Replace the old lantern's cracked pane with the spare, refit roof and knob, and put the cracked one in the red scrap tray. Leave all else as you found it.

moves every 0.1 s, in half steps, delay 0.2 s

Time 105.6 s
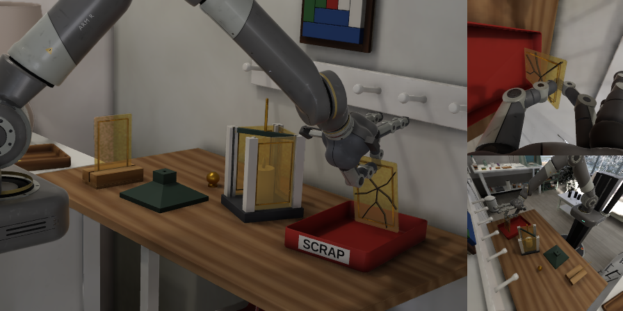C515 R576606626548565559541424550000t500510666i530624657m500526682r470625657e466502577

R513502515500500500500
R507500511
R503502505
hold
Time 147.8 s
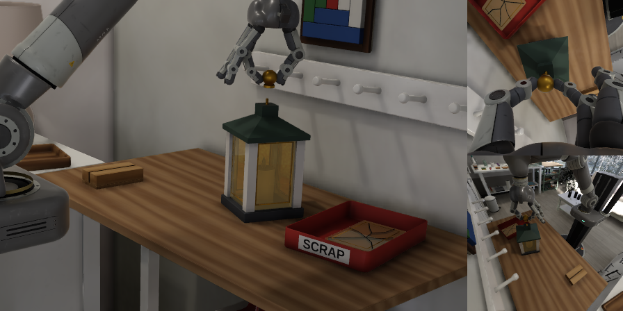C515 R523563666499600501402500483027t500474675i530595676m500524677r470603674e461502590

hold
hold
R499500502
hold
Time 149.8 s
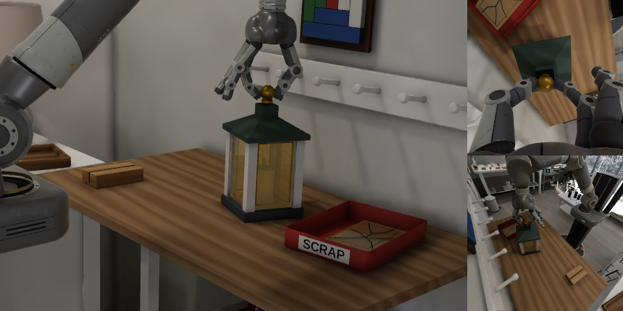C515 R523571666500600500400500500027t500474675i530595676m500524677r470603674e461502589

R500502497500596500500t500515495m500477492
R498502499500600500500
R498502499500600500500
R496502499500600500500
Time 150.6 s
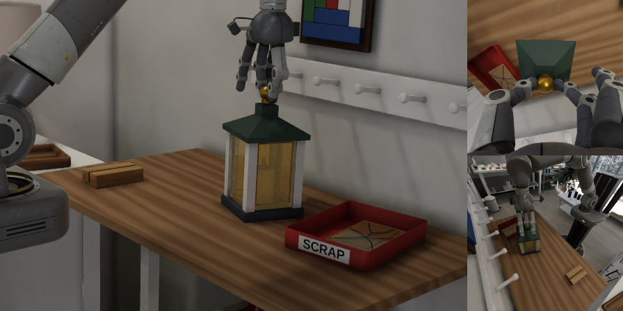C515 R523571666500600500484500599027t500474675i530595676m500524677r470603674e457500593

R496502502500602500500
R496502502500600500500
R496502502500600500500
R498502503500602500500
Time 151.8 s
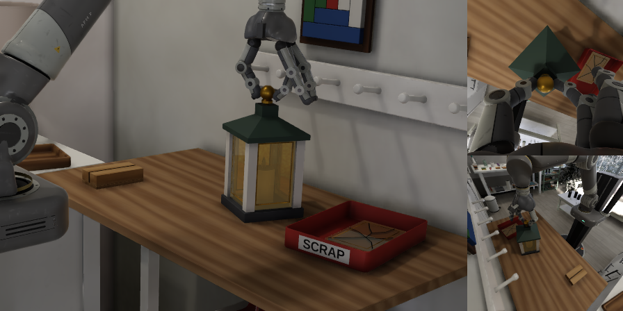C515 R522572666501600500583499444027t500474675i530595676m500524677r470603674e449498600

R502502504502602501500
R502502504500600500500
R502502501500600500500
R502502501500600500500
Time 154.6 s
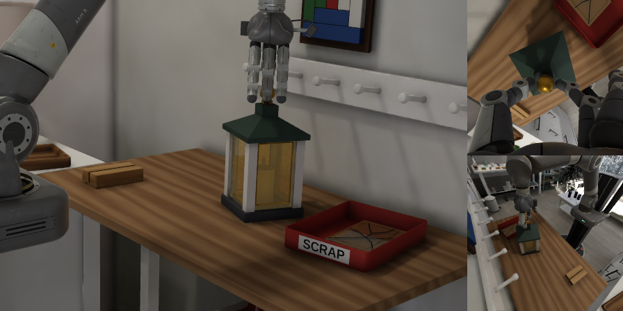C515 R523572666500600500515500401039t500468676i530622659m500530678r470617664e446499603

R500500500500400500500i500501499r500505496
R500500500500402500500r500503497
R500500500499404502500
R498500499499402502500r500501499
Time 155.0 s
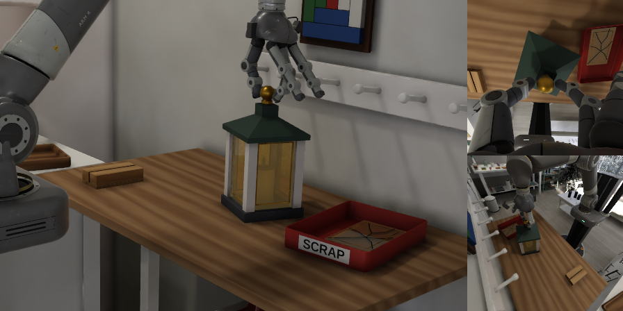C515 R523572666501600500580499440039t500468676i530624657m500530678r470624658e449499600

R500500500500402500500
R500498500500404500500
R498500499500404500500
R500500500500402500500
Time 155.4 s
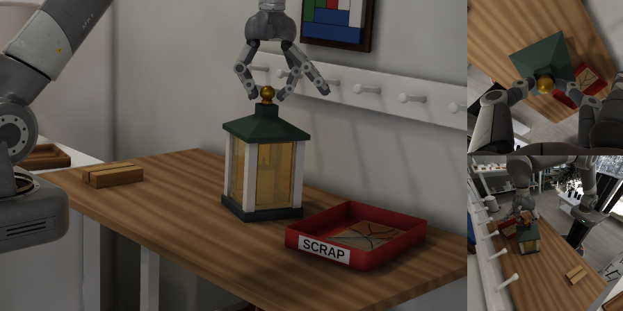C515 R522571666501600500599499512039t500468676i530625657m500530678r470625657e451499598

R500498500500402500500
R500500500499404502500
R501500498499404502500
R500500500500402500500
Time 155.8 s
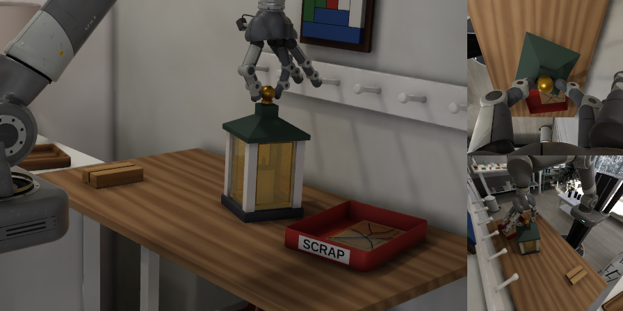C515 R522571666500600500564500577039t500468676i530625657m500530678r470625657e453499596

R500498500500402500500e515502484
R500498500500402500500
R503500500500404500500
R500500500500404500500
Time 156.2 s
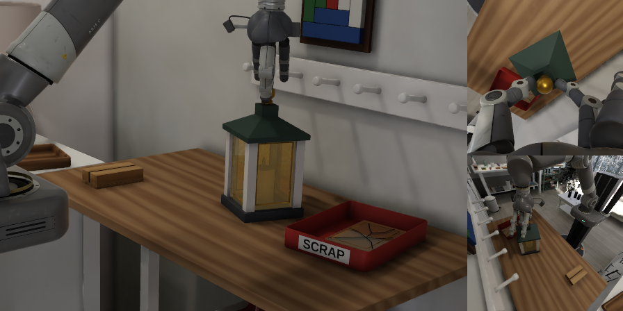C515 R523571666500600500493500600039t500468676i530625657m500530678r470625657e456500593

R498500499500402500500
R498500499500402500500
R500500500498404499500
R499500502498404499500
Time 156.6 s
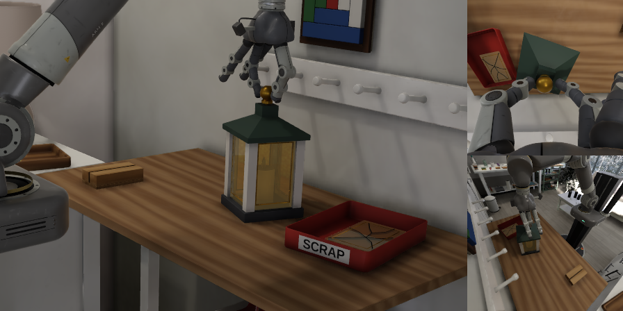C515 R523571666500600500420500560039t500468676i530625657m500530678r470625657e458500590

R500500500499404502500
R501500498499414502500
R502500501500428500500
R499500502500458500500
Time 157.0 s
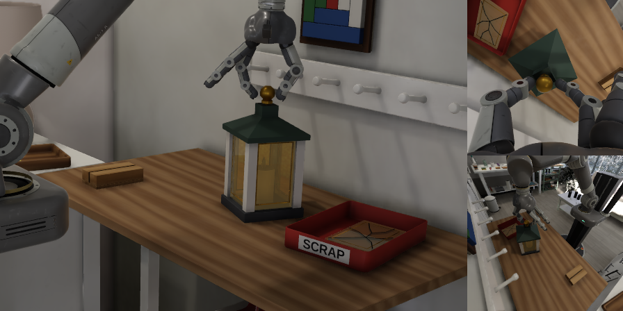C515 R523571666500600500400500501039t500468676i530625657m500530678r470625657e460502589

hold
hold
R500498500500508500500t500504500m500497500
R500498500500512500500m500496500
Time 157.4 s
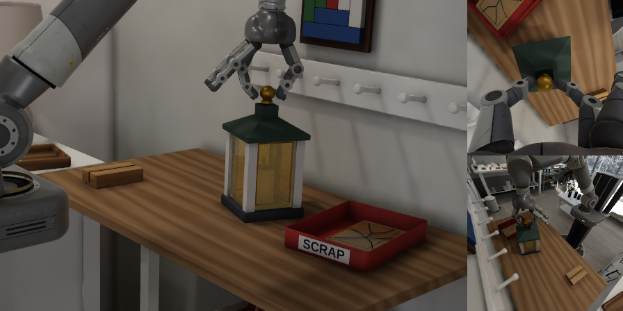C515 R522571666500600500401500483039t500468676i530625657m500530678r470625657e461502589

R500500500500514500500t500505500m500496500
R500500500500522500500t500504500m500496500
R500500500500542500500t500502499m500496499r500499501
R500500497500564500500t500513496i500495504m500481493r500495504
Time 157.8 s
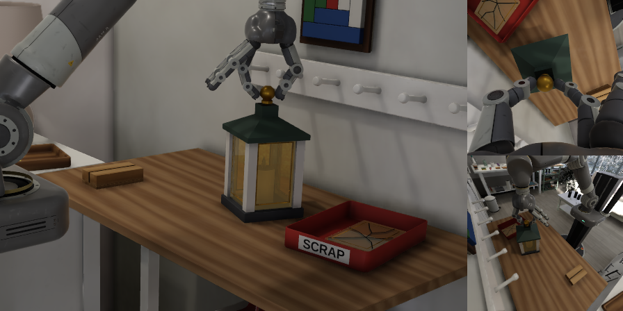C515 R523571666500600500400500495031t500471676i530625657m500526678r470625657e461502589

R498500499500582500500t500523491i500493506m500467485r500493506e494498501
R500498500500592500500t500525490i500492506m500465483r500492506
R498498499500596500500t500525490i500492506m500466484r500492506
R498498499501598498500t500523491i500492506m500468486r500492506
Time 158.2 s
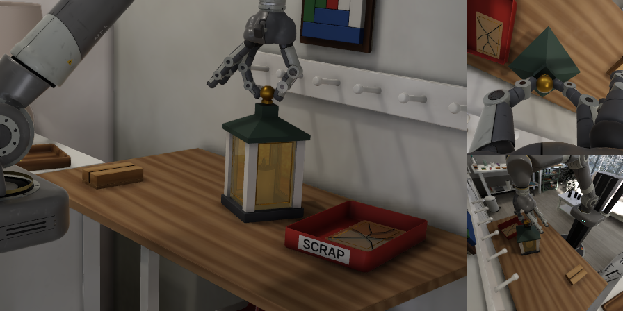C515 R523571666500600500420500560026t500474675i530617663m500523677r470617663e459501591

R498498499501598498500t500522492i500492505m500469487r500492505
R498498499500598500500t500521492i500492505m500470487r500492505
R497498500500598500500t500520493i500492505m500471488r500492505
R497498500500598500500i500492505r500492505
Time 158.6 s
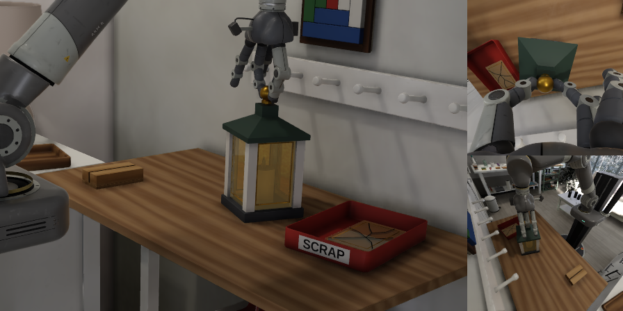C515 R523571666500600500475500597026t500474675i530608669m500523677r470608669e457500593

R497498500500596500500t500519493i500492505m500472488r500492505
R497498500500596500500i500492504m500472489r500492504
R497498500500598500500m500473489
R496498502500598500500i500496502
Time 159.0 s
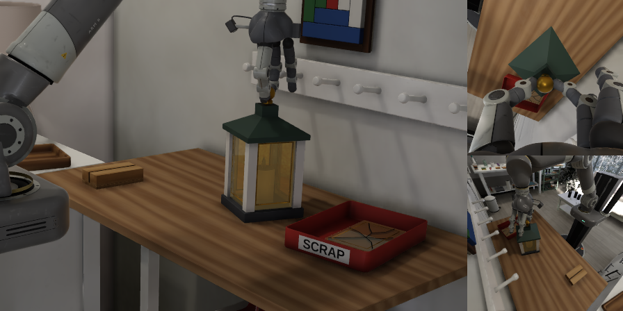C515 R523572666500600500557500582027t500474675i530598675m500523677r470598675e454500595

R498498503500598500500t500518493r500498501
R498498503500598500500r500498501e492498507
R498498503501596498500
R499498502501596498500
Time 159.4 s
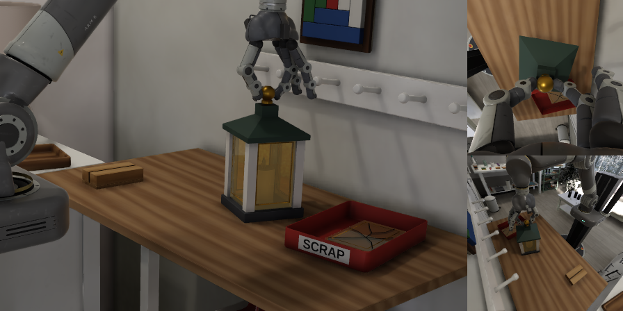C515 R523572666500600500596500529027t500474675i530595676m500523677r470595676e452499597

R498498503500598500500
R498498503500598500500
R500498503500598500500
R500498503500598500500
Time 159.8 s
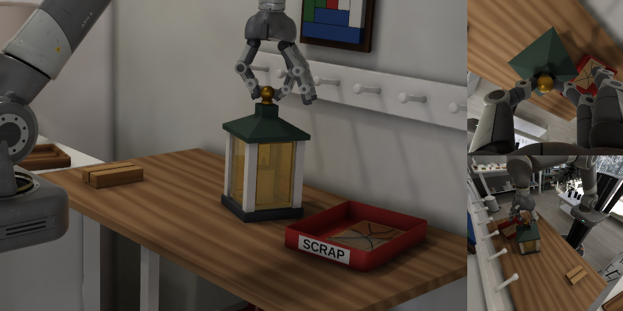C515 R523572666501600500590499456027t500474675i530595676m500523677r470595676e449499600

R500498503500598500500
R500498503501598498500
R500498503501600498500
R500498503500602500500
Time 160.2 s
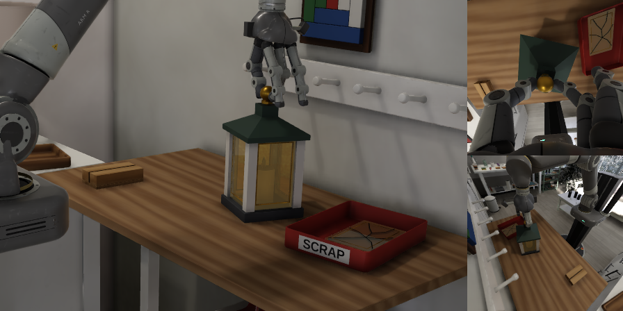C515 R522572666500600500534499406027t500474675i530595676m500524677r470595676e446499603

R502498501500604500500
R502498501501602498500e491502508
R500498500501602498500
R500498500500602500500
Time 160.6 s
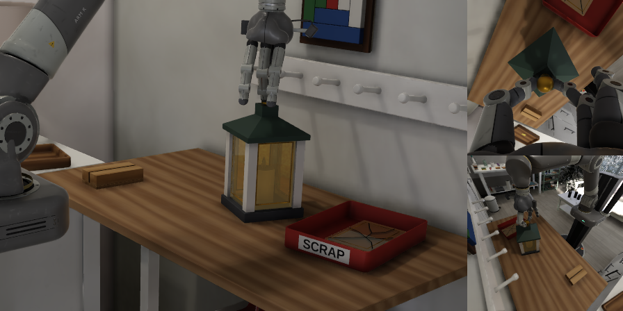C515 R522572666500600500456500410027t500474675i530595676m500524677r470595676e444499606

R500498500500600500500
R500498500501590498500
R500498500501574498500
R500498500500542500500
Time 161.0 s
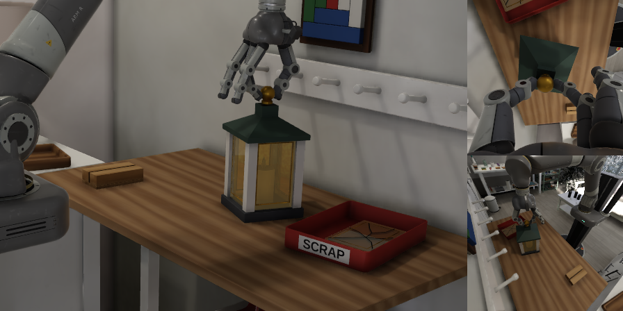C515 R522572666500600500406500465027t500474675i530595676m500523677r470595676e442500609

hold
hold
hold
hold
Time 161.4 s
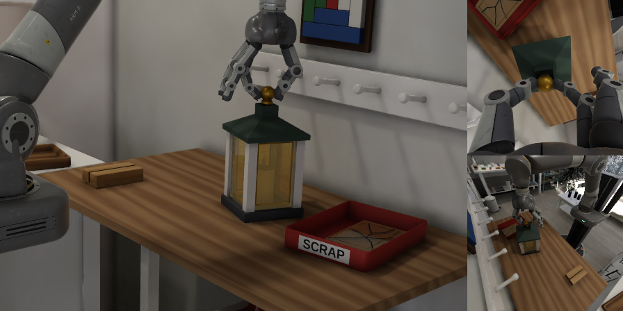C515 R523572666500600500402500483027t500474675i530595676m500523677r470595676e441501610

hold
R498496499
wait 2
R500496500500494500500t500509497m500486495
R500496500500488500500t500501500m500499500
R498496499501484498500t500499500m500501500
R498498499501480498500t500497500m500502500
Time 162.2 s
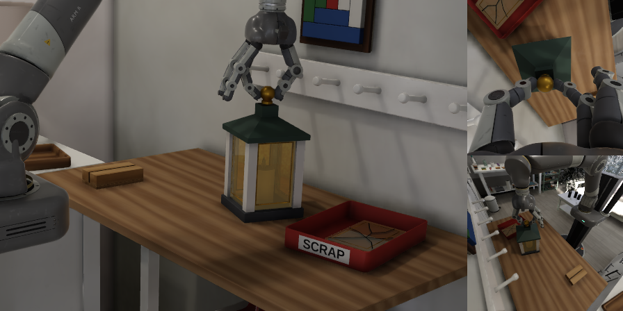C515 R523571666500600499402500478028t500473675i530595676m500524677r470595676e442501610

R500498500500460500500t500497500m500502500
R500500500500434500500
R500500500500416500500
R500500500500404500500
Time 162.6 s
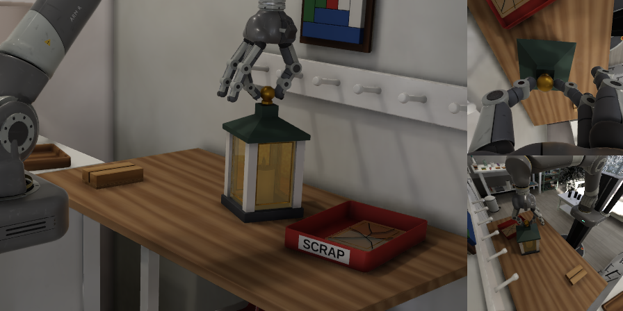C515 R522571666500600500415500448034t500470676i530595676m500527678r470595676e442500608

R501500498500398500500t500499500i500514492m500502500r500515492
R501500498500398500500i500517491r500517491
R500498500500398500500i500517490m500502500r500517490
R500498500500398500500t500499500i500513490r500514490
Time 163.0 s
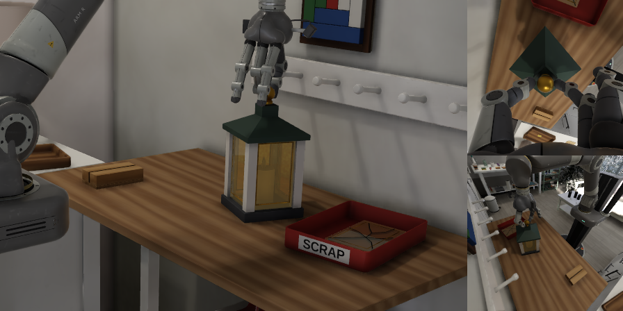C515 R523571666500600500475500403036t500469676i530606671m500528678r470606671e445499605

R500500500500398500500i500509493r500511491
R500500500500398500500i500509493m500501500r500509493
R498500499500400500500i500507495r500506495
R500500500500402500500
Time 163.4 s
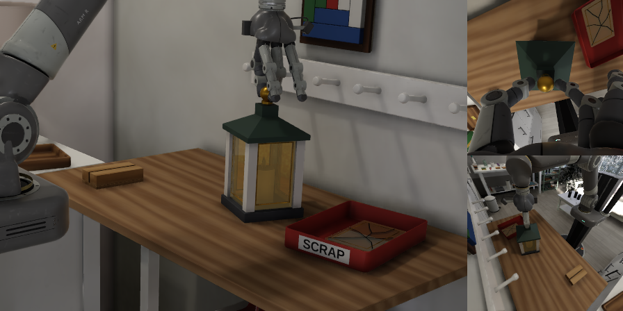C515 R523571666501600500552500414038t500468676i530621660m500530678r470621660e447499602

R500500500499402502500e518502484
R500500500499402502500i500502498r500503497
R501500498500402500500
R498500499500404500500i500503497
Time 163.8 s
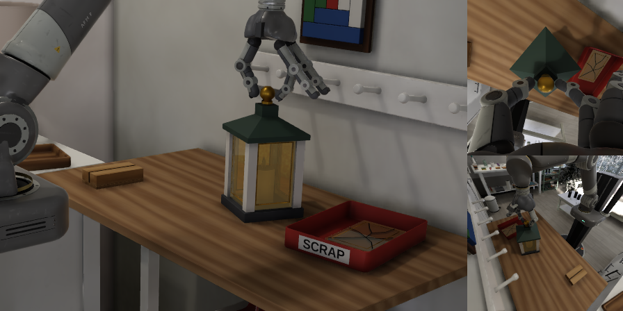C515 R523571666500600500599500484039t500468676i530622659m500530678r470621660e450499599

R500500500500404500500r500505496
R500500500500402500500
R500500500500402500500r500502498
R500498500500404500500
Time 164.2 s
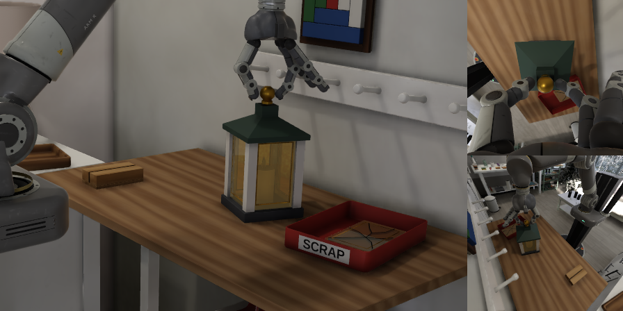C515 R523571666501600500588500548039t500468676i530622659m500530678r470624657e452499596

R500500500499404502500
R501500498499402502500
R500500500500402500500
R500498500500404500500
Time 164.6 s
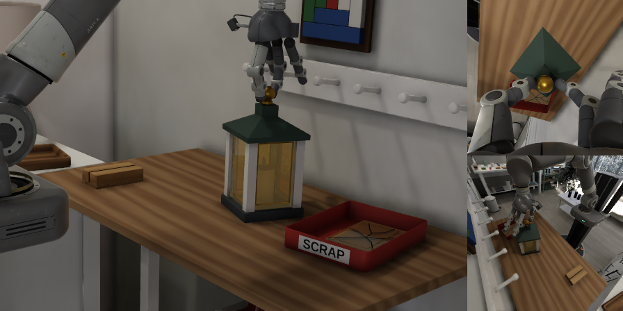C515 R522571666500600500530500595039t500468676i530622659m500530678r470625657e455500594

R500498500500404500500
R500500500500404500500
R498502499500402500500
R500500500500402500500
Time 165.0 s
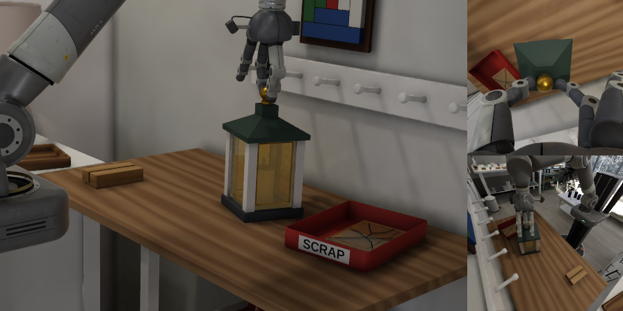C515 R522571666500600500456500590039t500468676i530622659m500530678r470625657e457500592

R500500500500402500500e516508490
R500500500498404499500
R500500500498406499500
R500498500500412500500
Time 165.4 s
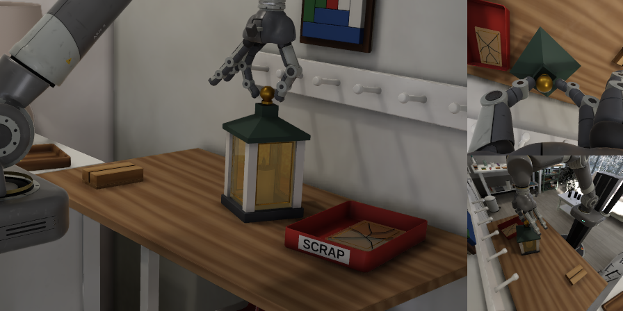C515 R522571666500600500406500535039t500468676i530622659m500530678r470625657e459501590

R500500500500428500500
R501500498500460500500
hold
R499500502500498500500
